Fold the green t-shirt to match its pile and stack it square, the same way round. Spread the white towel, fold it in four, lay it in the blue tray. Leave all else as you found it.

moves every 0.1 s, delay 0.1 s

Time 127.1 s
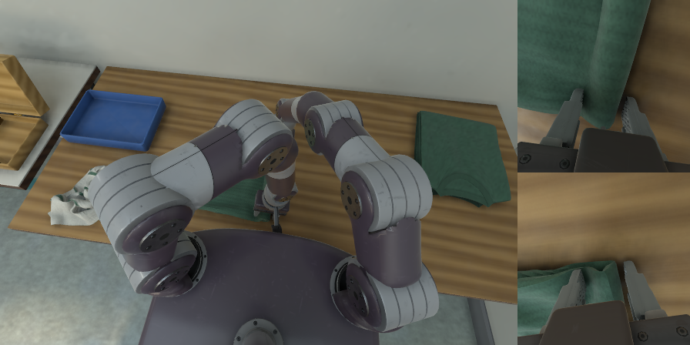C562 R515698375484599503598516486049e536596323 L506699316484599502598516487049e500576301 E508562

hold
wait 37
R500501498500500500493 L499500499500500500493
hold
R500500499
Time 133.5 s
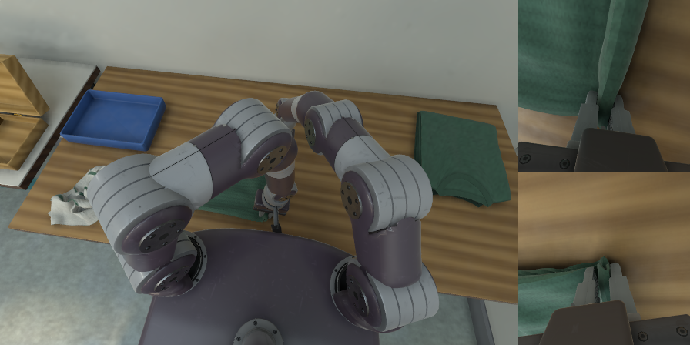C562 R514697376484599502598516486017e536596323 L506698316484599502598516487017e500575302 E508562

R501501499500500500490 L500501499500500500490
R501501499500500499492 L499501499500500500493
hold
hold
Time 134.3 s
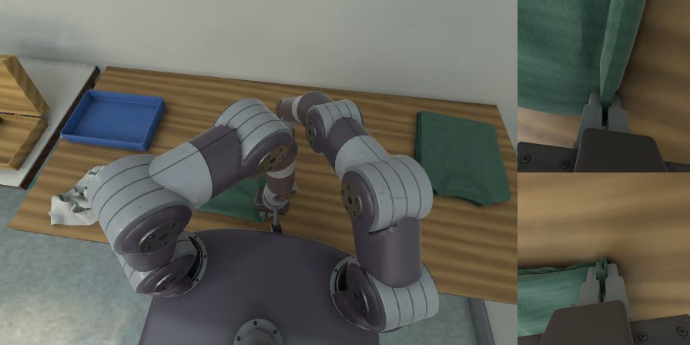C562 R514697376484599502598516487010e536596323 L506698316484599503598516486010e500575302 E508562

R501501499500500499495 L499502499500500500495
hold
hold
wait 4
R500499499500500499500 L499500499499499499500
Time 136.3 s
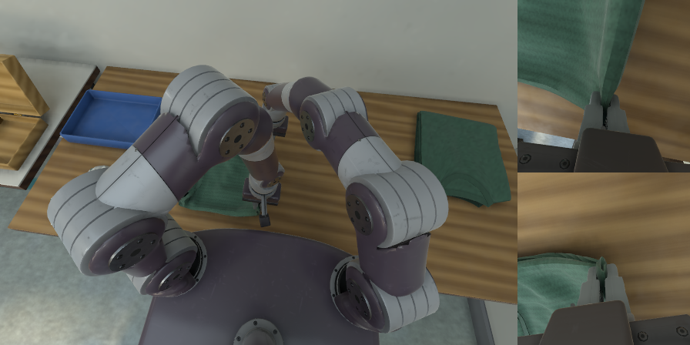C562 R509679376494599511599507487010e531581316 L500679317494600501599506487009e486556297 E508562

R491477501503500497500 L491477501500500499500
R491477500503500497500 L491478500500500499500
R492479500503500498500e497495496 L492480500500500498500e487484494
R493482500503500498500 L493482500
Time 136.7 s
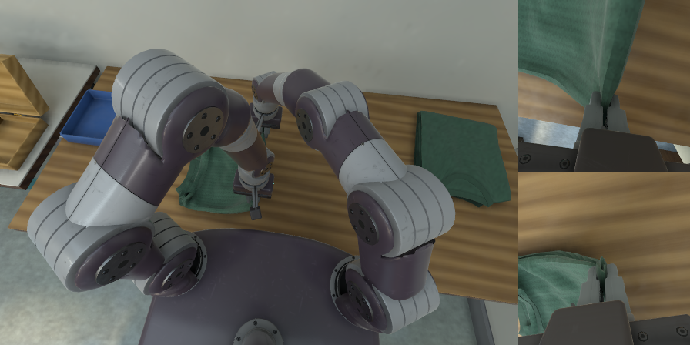C562 R505670376498599515599504487010e529577314 L497670317496600501599504487009e480550293 E508562

R495485500503501497500 L494485500499500499500
R496489500503500497500 L496490500499500498500
R497492500503500498500 L498493500
R499496500 L499496499
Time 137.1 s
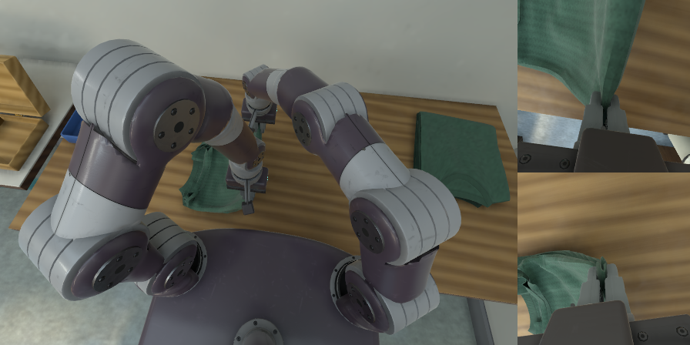C562 R503664377501598519599501487010e528575311 L494665318499600500599501486009e476546291 E508562

R501498500501500499500
hold
R500499499
hold
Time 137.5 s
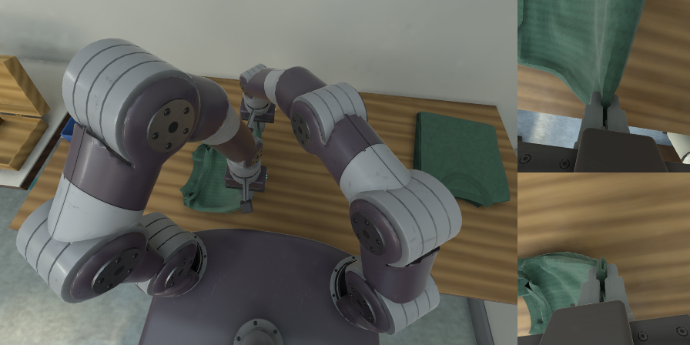C562 R502664377503598520599500487010e527575310 L494664318500600500599500486009e475546290 E508562

hold
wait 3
R501497499 L501497499
R501492499 L501493499
R500487499e500488500 L500488499e503485505
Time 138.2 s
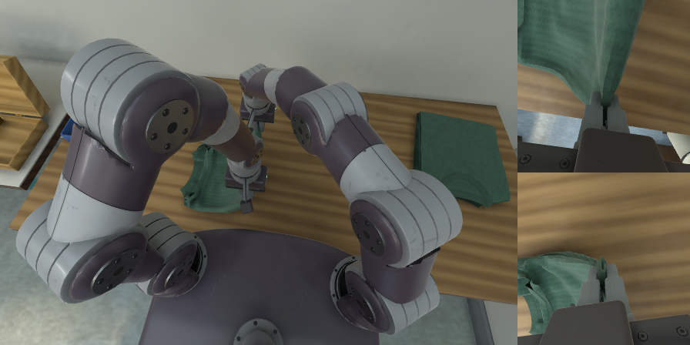C562 R503662377503598520599500487010e527574310 L494663318500600500599500486009e474545289 E508562

R500483499e499482501 L500483498e505478508
R500479499e499478501 L501479499e503477505
R501476499e500477500 L500476499e500477500
R500472499e501475499 L500472498e497475497
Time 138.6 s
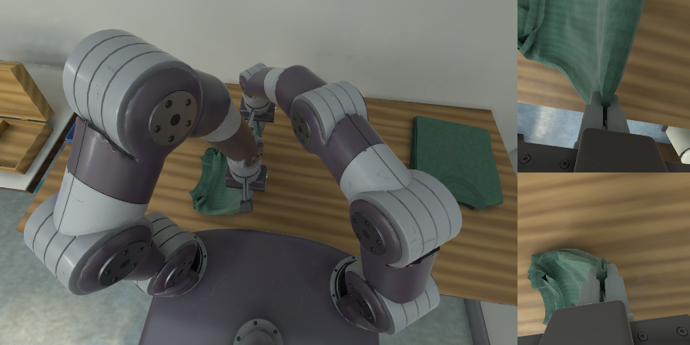C562 R502663377503598520599500487010e527576310 L494663318500600500599500486009e476546291 E508562

R500472499e500475499 L500472498e497475497
R500474499e500476500 L500475499e499476499
R501476499e500477500 L501477499e500477501
R501478499e500478500 L501478499e501478501
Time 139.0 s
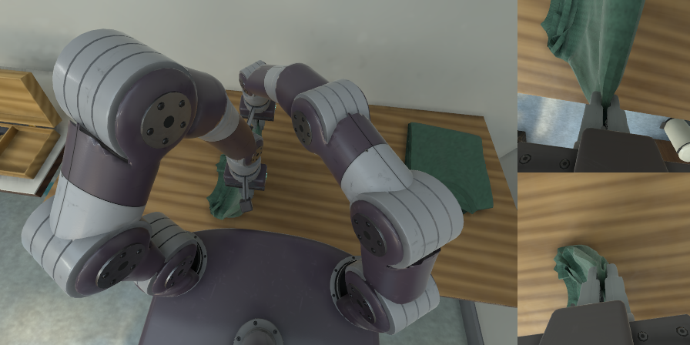C562 R503661377503598520599500487010e527573310 L494662318500600500599500486009e475544290 E508562

R501478499e500479500 L500478499e500478501
R500477499e500479500 L500477499e500478500
R500476499e500478500 L500477498e500477500
R500477499e500478500 L501477498e500478500
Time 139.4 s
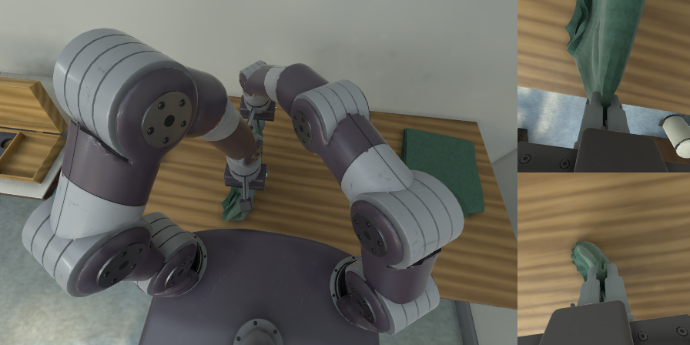C562 R502661377503598520599500487010e527575310 L494662318500600500599500486009e475545290 E508562

R500477499e500478500 L501477499e500478500
R501477499e500478500 L500477499e500478500
R501477499e500478500 L500478499e500478501
R500478499e500478500 L501478498e500478501
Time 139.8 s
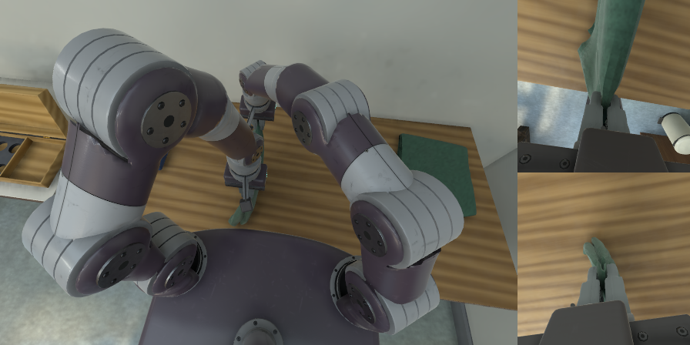C562 R503661377503598520599500487010e527573310 L494662318500600500599500486009e475544290 E508562

R500477499e500478500 L501477498e500478500
R501476499e500478500 L500477499e499477500
R501477499e500478500 L500477499e500478501
R500478498e500478500 L500478498e500478501
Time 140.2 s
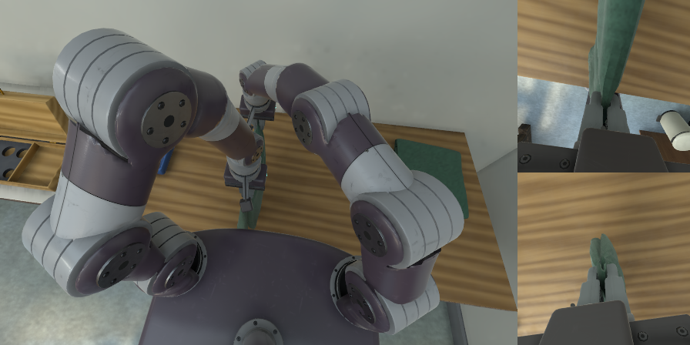C562 R503661377503598520599500487010e527575310 L494662318500600500599500486009e475545290 E508562

R500477499e500478500 L501477499e500478500
R500477499e500478500 L501477499e500478500
R501480499e500480501 L500480499e501479502
R501484499e499482501 L500484498e503481505
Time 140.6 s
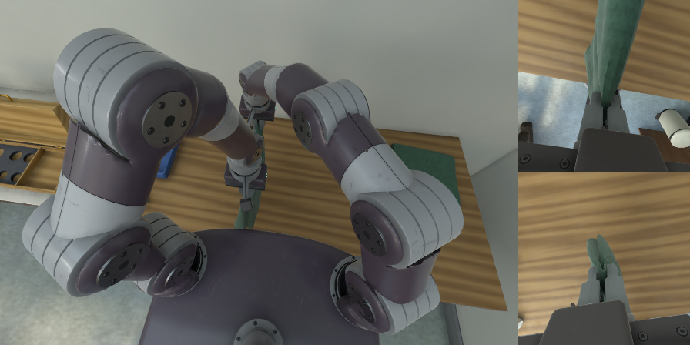C562 R502661377503598520599500487010e527575310 L494662318500600500599500486009e475545290 E508562

R501489499e500487501 L500489498e502487504
R500493499 L501494499e500494501
L501497499e499498499
hold
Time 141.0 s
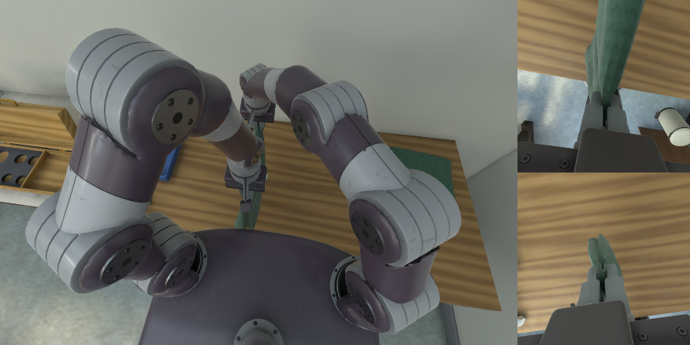C562 R502663377503598520599500487010e527574310 L494664318500600500599500486009e476544291 E508562

hold
hold
hold
hold
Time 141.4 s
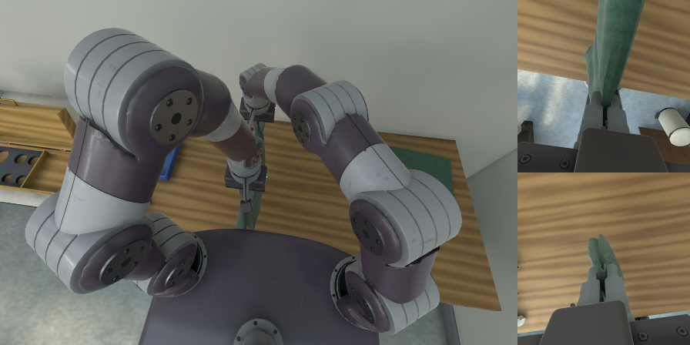C562 R502663377503598520599500487010e527574310 L494663318500600500599500486009e476544291 E508562

R502499499501501500500 L500498498500501499500
R503499498501503500500 L499498498500502499500
R506499496500504500500 L498498498500504500500e501497502
R509499495499506500500 L497498498500506500500
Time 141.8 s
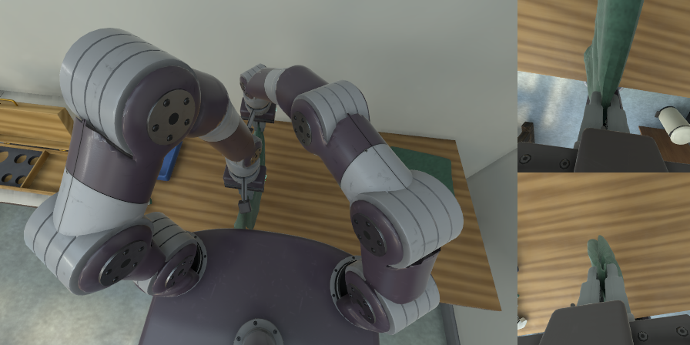C562 R503663377503598521599500484010e527574310 L494663318501600500599499484009e475544291 E508562

R512499495499508500500 L496499499501508500500
R515499494499510500500 L495499499501510500500
R516498493499512500500 L494498499500511500500
R518499491498513501500 L493499499500513501500
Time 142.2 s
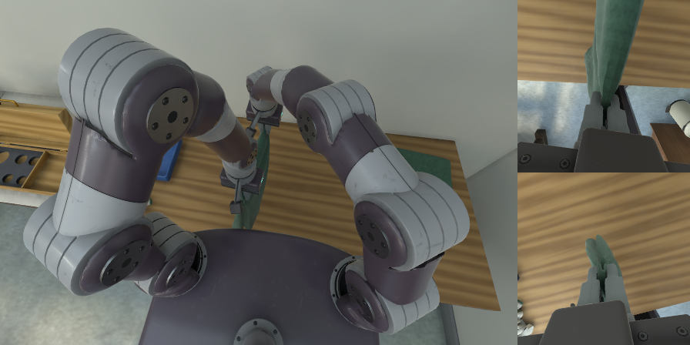C562 R509664375505598519596500471009e529573309 L492664317501600500596499471009e475544291 E508562

R520499489498514501500 L492499500500514501500
R521499487498515501500 L492499501500515500500
R522498486498516501500 L492499502501516500500
R523499484498518501500 L492499503501517501500
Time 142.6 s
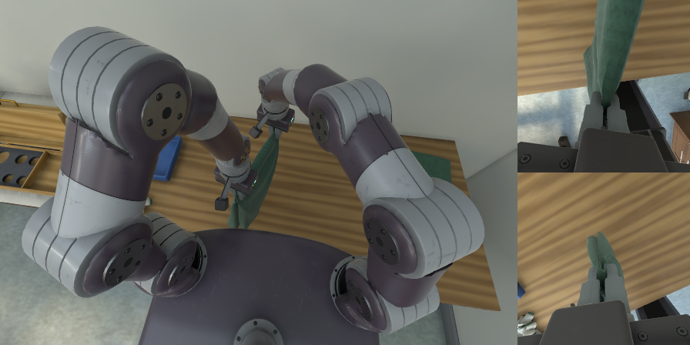C562 R517664370507599514587501451009e533571308 L488664318501600500587499451008e473544292 E508562

R523499483498518501500 L492499505500518501500
R522499482498518501500 L493499506500519500500
R522498480498519501500 L494499508501519500500
R521498478498520501500 L494499508501519501500
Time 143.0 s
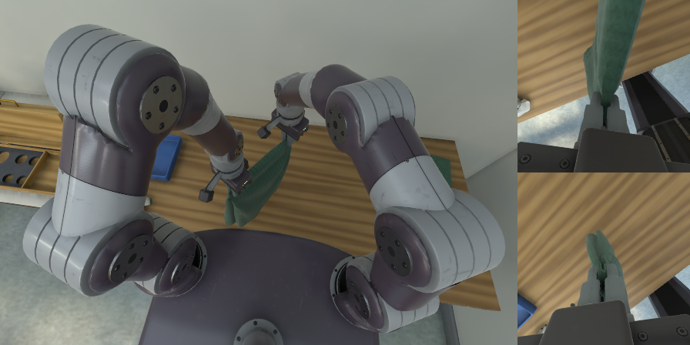C562 R527664363508599510571501430009e538567305 L485664321501600500571499429008e471544293 E508562

R520499477498520502500e512494487 L495499509501519501500
R519499477498519502500e507500493 L497499510501519500500e500501508
R517498477498518502500 L499498510500519500500
R516498477499519502500 L499499511500519501500
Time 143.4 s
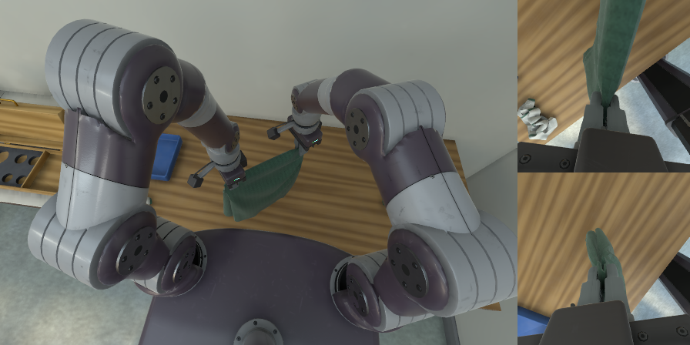C562 R535664354508600504548500412009e543564300 L483664326501600500548500412008e471545295 E508562

R515500476499519502500 L500500511501518501500
R513499477499517502500 L502499511501517500500
R511499476499516502500 L503499510501517500500
R509498478500516502500e506489490 L503499510501516500500e501501501
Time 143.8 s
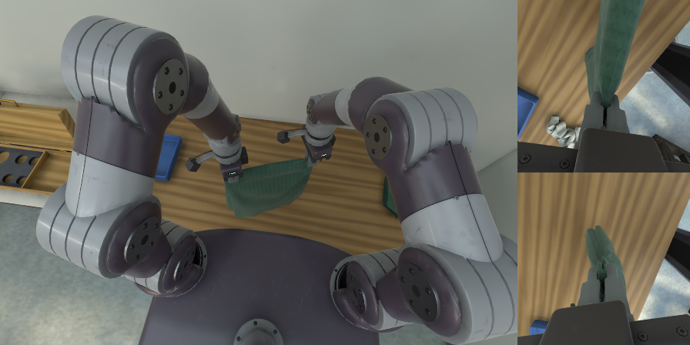C562 R542664344505600502522500402009e547561294 L483664331500600500522500402008e471546299 E508562

R507499480500515502500 L504498510500515500500
R506499482500513502500 L504498509500513500500
R505499483499512501500 L504499508500512500500
R504499485499511501500 L504499507501510500500
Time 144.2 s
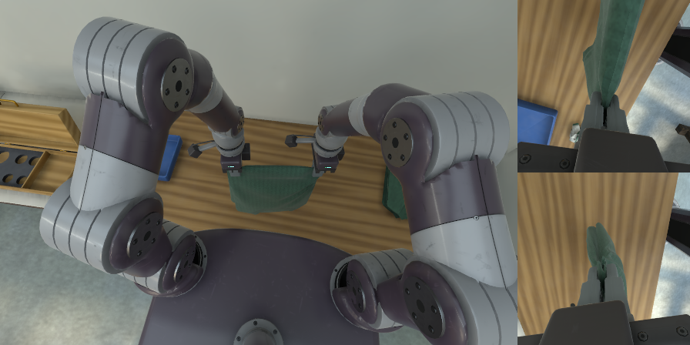C562 R545664336502600501501501400009e549557289 L485664336500600500501500400008e472547301 E508562

R503499487500509501500 L504499505501509500500
R502499490500507501500 L503499503500507500500
R501499492500505501500 L502499502500505500500
R501499495500503500500 L501499501501503500500
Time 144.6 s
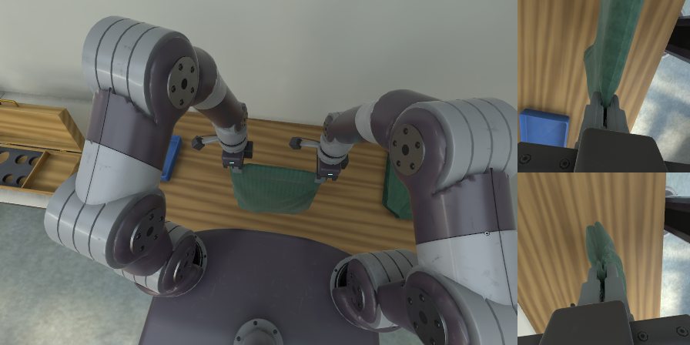C562 R546664332500600500488500401009e550555286 L486664338500600500488500401008e473548303 E508562

L501499500
hold
hold
hold
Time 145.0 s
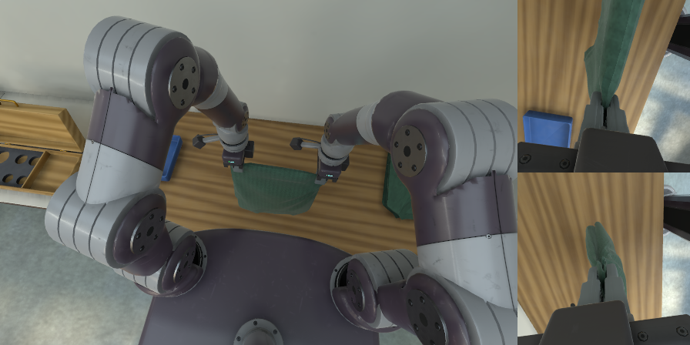C562 R546664331500600500487500401009e550555285 L487664339500600500487500401008e473548303 E508562

hold
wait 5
B500498500
B501492499
B501484497
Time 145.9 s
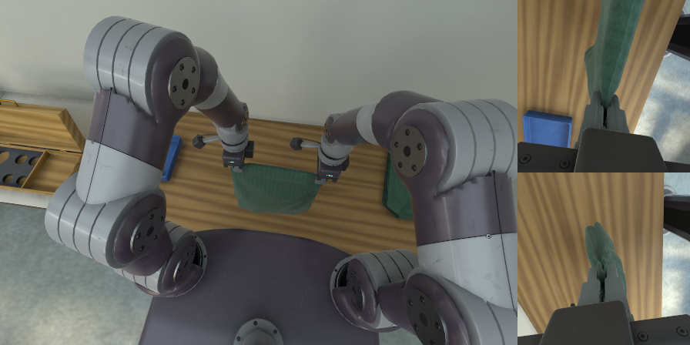C562 R546664331500600500487500401009e551555285 L487664339500600500487500401008e473548303 E508562

L503499499 B502477496
B503469495
B503463495
B503457494
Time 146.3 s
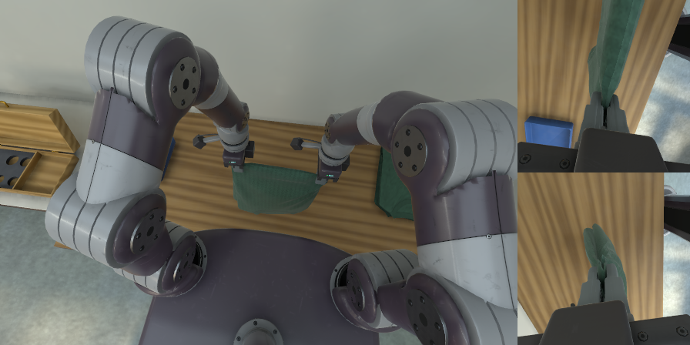C562 R547664331501600500487500401009e552555285 L488664339501600500487501401008e475548303 E508562

B504451492
B504446491
B504442491
R502499498 B505438491
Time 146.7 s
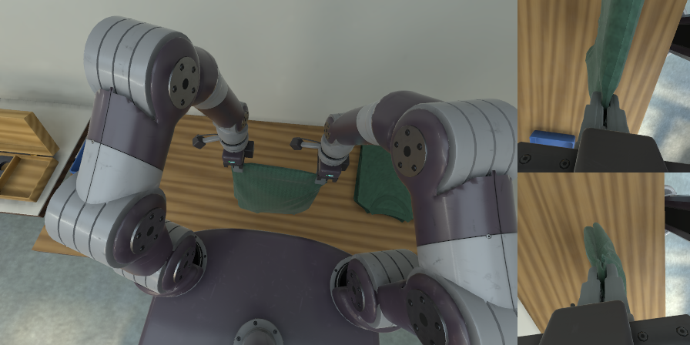C562 R546664331501600500487500401009e551555285 L487664339501600500487500401008e474548303 E508562

B505434490
B505432490
B505430489
B506430489
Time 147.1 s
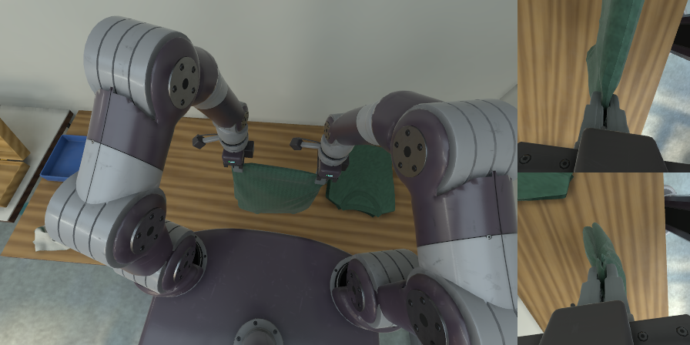C562 R546664331500600500487500401009e554555284 L487664339500600500487500401008e477548303 E508562

B506430489
B505431490
B505434490
B505436490
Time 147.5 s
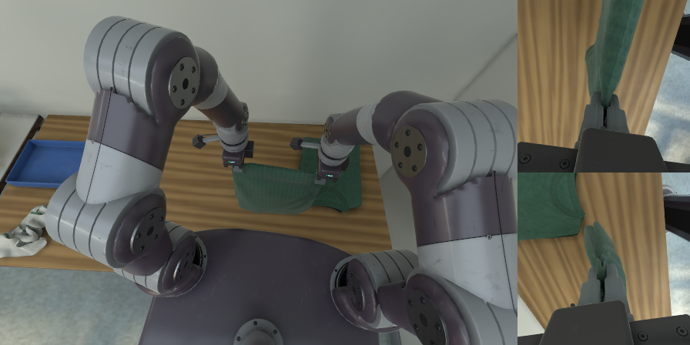C562 R546664331500600500487500401009e550555285 L487664339500600500487500401008e473548303 E508562

B505439491
B504443491
B504449492
B503454493
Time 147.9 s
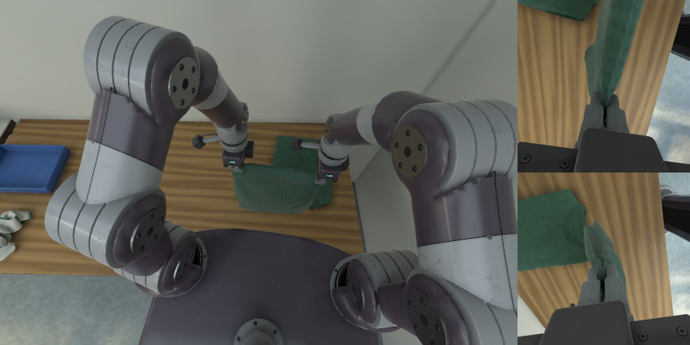C562 R546664331500600500487500401009e549555285 L486664339500600500487500401008e472548303 E508562

B503459494
B503466495
B503472496
B502479497
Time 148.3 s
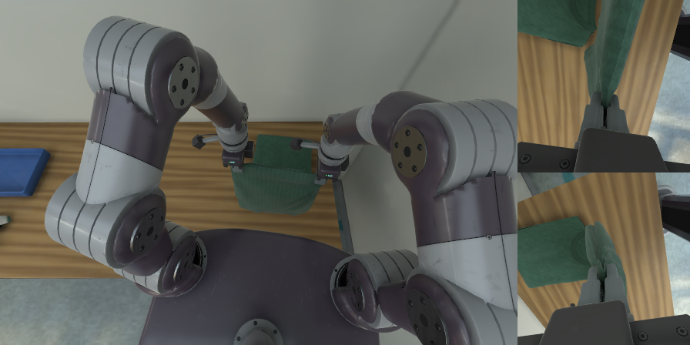C562 R545664331500600500487500401009e550555285 L486664339500600500487500401008e473548304 E508562

B501487498
B500495499
hold
hold
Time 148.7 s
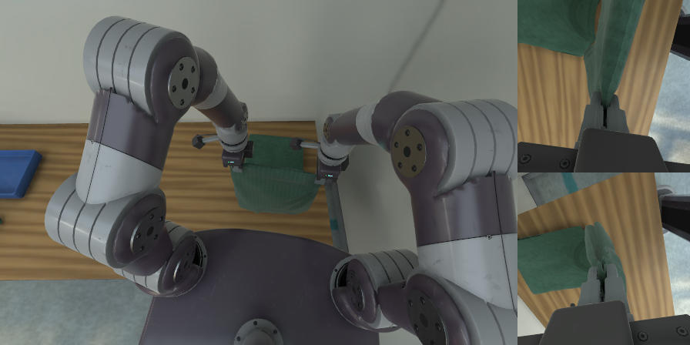C562 R545664331500600500487500401009e548555285 L486664339500600500487500401008e471548303 E508562

hold
hold
hold
hold
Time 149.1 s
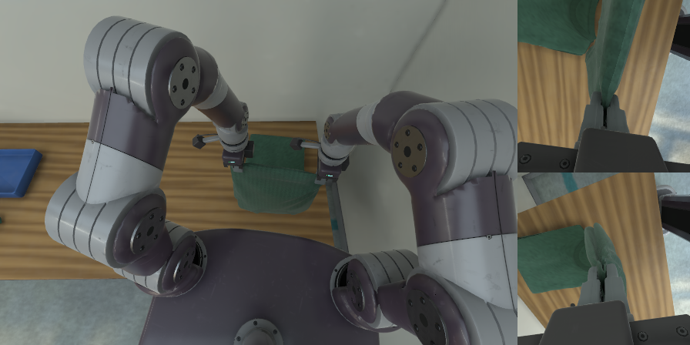C562 R546664331501600500487500401009e551555285 L487664339501600500487500401008e474548303 E508562

hold
hold
hold
hold
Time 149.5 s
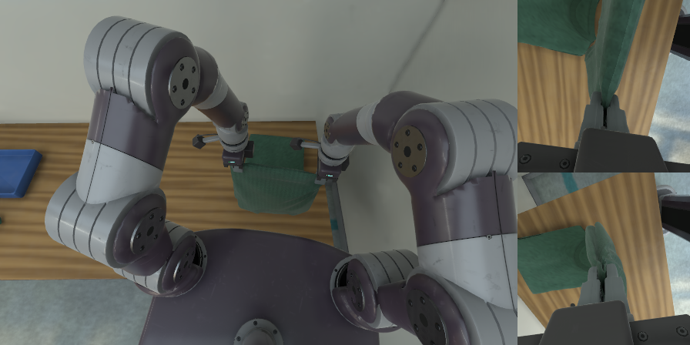C562 R546664331500600500487500401009e550555285 L487664339500600500487500401008e473548303 E508562

hold
hold
hold
hold
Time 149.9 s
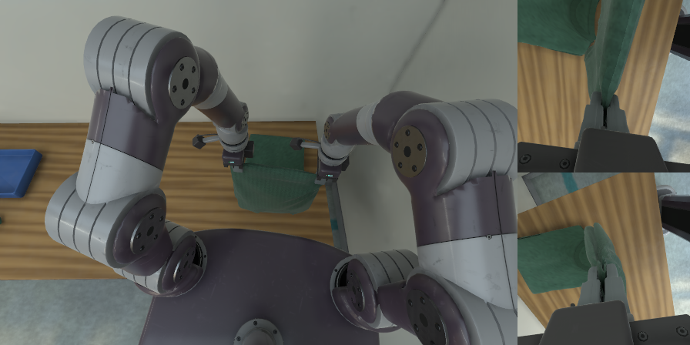C562 R546664331500600500487500401009e550555285 L487664339500600500487500401008e473548303 E508562

hold
hold
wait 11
R499501500 L499501500
R498503501 L498503501
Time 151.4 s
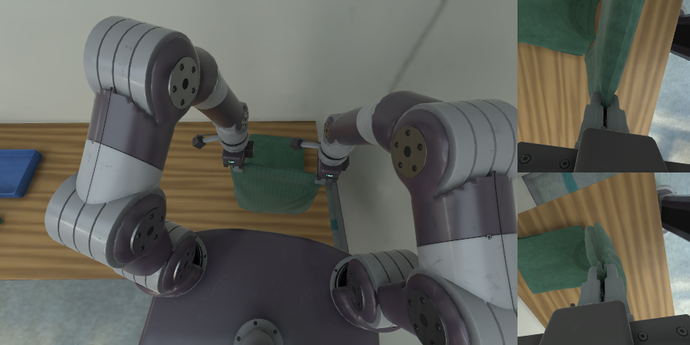C562 R546664331500600500487500401009e550555285 L487664339500600500487500401008e473548303 E508562

R496505503e498501510 L496505502e500502501
R495507505e497502513 L494508504e500506507
R495509506500499500500e497505513 L494510506e500507511
R496510507 L495510507500499500500e501507512
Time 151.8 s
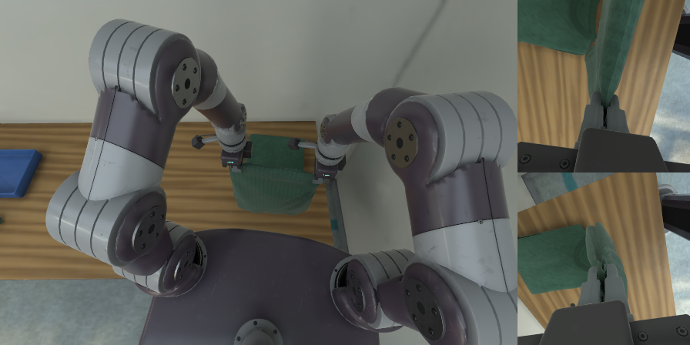C562 R544667333501600500487500401009e549556289 L485667340500600500487500401008e473550306 E508562

R497510507 L496510507
R497509507 L497509507
R499508508 L498508506
R500507507 L500507507
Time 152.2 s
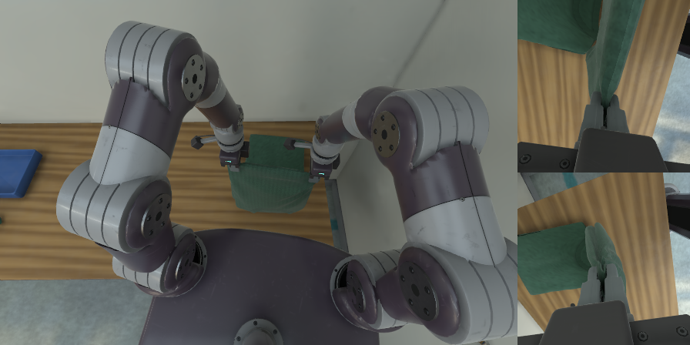C562 R543672336501600500488500401009e548561295 L483672344501600500488500401008e473555312 E508562

R501507508 L501507509
R502507510 L501507510
R502507510 L502507510
R502507511 L502507511
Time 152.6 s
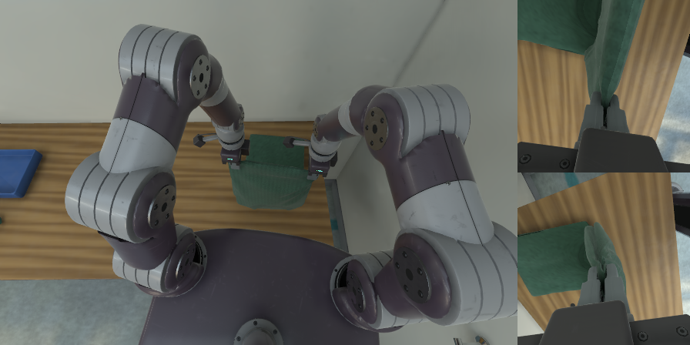C562 R543675340500600500488500401009e548563299 L484675348500600500488500401008e474557315 E508562

R502508511 L502508511
R501509511 L501509511
R501510512 L501510512
R502510513 L502510513
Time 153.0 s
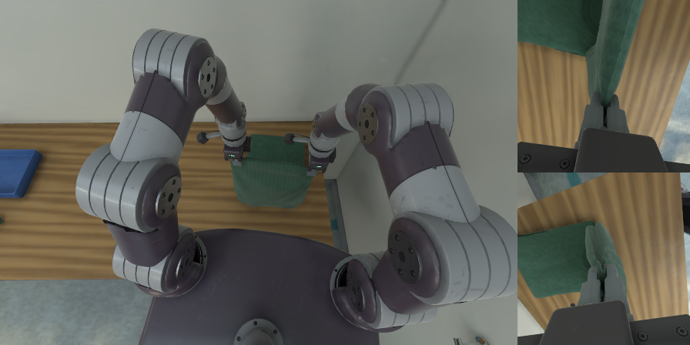C562 R544680346500600500488500401009e548569305 L485680354500600500488500401008e475563321 E508562

R502510513 L502510513
R502510513 L502510513
R502511513 L502511513
R502511514 L502511513
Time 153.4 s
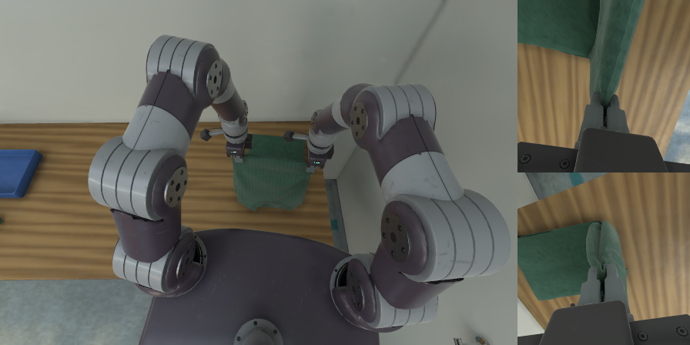C562 R545685352500600500488500401009e548574310 L485685360500600500488500401008e476569326 E508562

R502512514 L502512514
R502512514 L502512515
R502513515 L502513515
R502513516 L502513516
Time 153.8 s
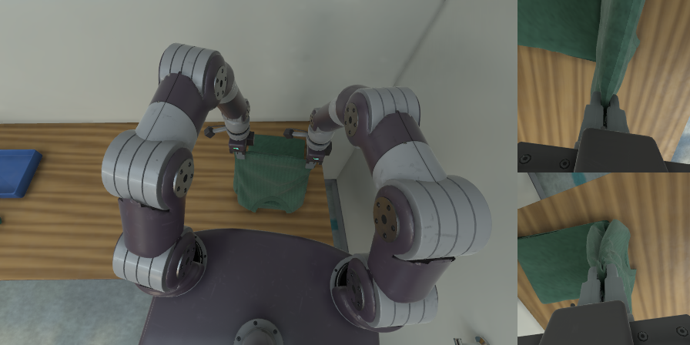C562 R546690358500600499488500401009e548579314 L486690366500600500488500401008e477574330 E508562

R502513516 L502513516
R502513516 L502513515
R502512514 L502512514
R502511514 L502511514
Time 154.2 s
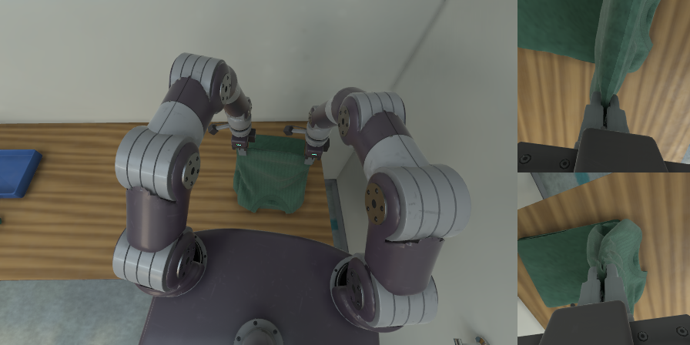C562 R546696366500600499488499401009e549587319 L487696373500600500488500401008e477582334 E508562

R502511514 L502511514
R502511513 L502511513
R502511514 L502511514
R502512515 L502512514
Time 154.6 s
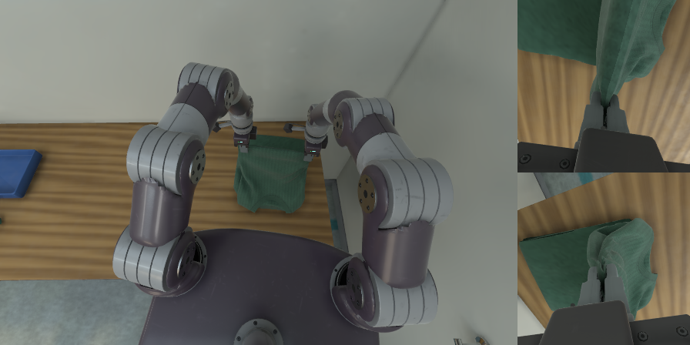C562 R547702372500600499488500401009e549595324 L488702380500600500488500401008e478589338 E508562

R502511514 L502511514
R502510512 L501510513
R502509510 L501508511
R501507508 L501507508
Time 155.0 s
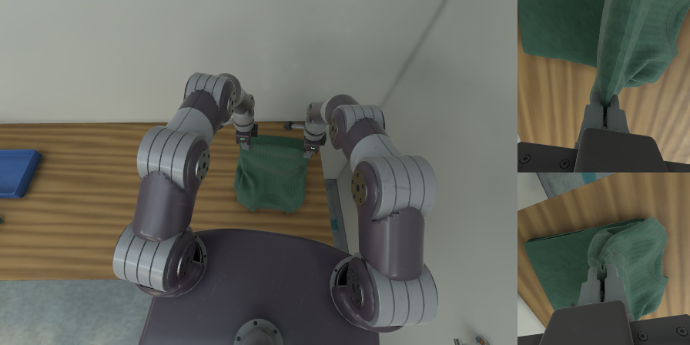C562 R548707379500600500488500401009e550603327 L489707386500600500488500401008e478598341 E508562

R501505506 L501505506
R501502504 L501502504
R500500501
L500499499
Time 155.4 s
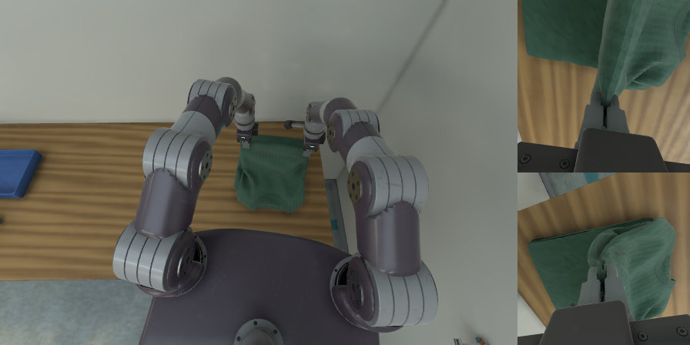C562 R549710382500600500488500401009e550608328 L489710390500600500488500401008e478602342 E508562

R500499499
hold
hold
hold
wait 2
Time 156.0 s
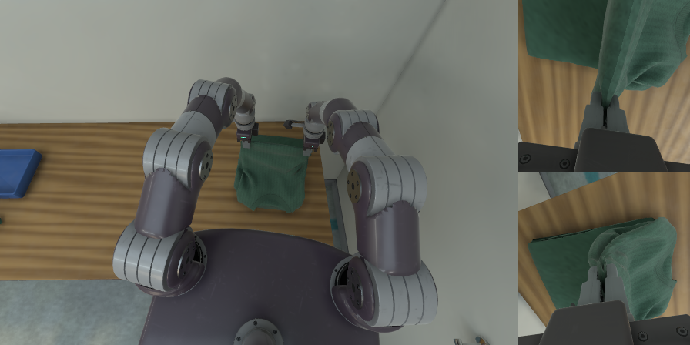C562 R549710382500600500488500401009e550608329 L489710390500600500488500401008e478602342 E508562

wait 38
R500499497 L500499498 B501500500
R500499495 L499499496 B503500500
R499499494 L499499494 B505500500
R499499493 L499499493 B506500500
R499499491 L499499491 B508500500
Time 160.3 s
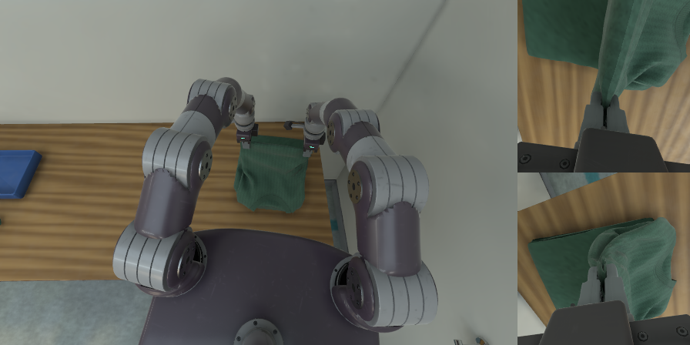C562 R548710381500600500488500401009e550607329 L489710389500600500488500401008e478602342 E508562

R499499489 L499499489 B510500500
R499499488 L499499488 B511500500
R499499487 L499499488 B512500501
R499498485 L498499485 B513500501
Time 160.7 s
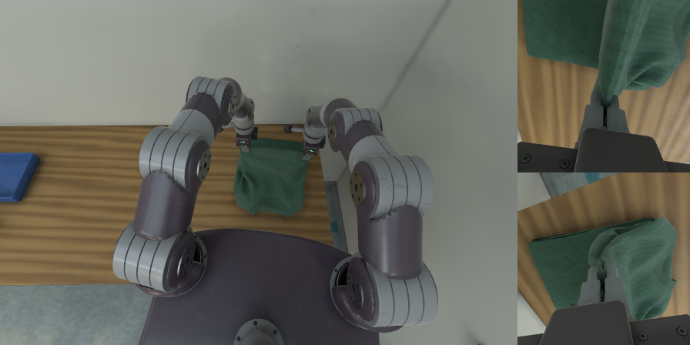C562 R548710377500600500488500401009e550603327 L489710384500600500488500401008e478598341 E508562

R499498484 L498499485 B514500500
R498499484 L498499484 B515500500
R498499483 L499499484 B516500500
R499499483 L498499483 B516500500
